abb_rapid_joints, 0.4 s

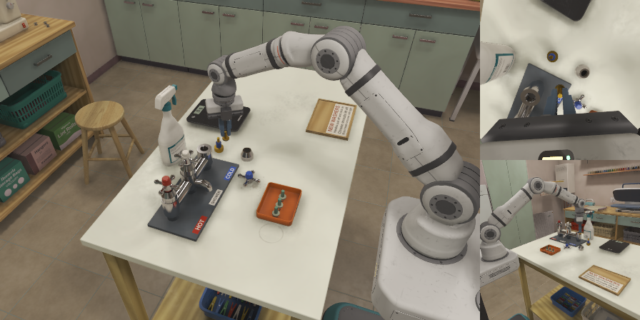R joints 17 48 71 0 60 -139, 698 -191 135, 1 -1 -100, -84 -54 0, 9. Torso joints 580. Base. Camera 279 728 900, 28 -70 -66, -93 -36 -1
MoveAbsJ [16.6,48.2,71.4,-0.2,59.8,-139.1], vmax, fine, tool0;
g_MoveTo 9.2;
Set_torso [579.8];
Set_base [0.0,0.0,0.0];

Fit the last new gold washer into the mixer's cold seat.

MoveAbsJ [11.2,53.6,60.3,0.1,65.4,-140.5], vmax, fine, tool0;
g_MoveTo 6.4;
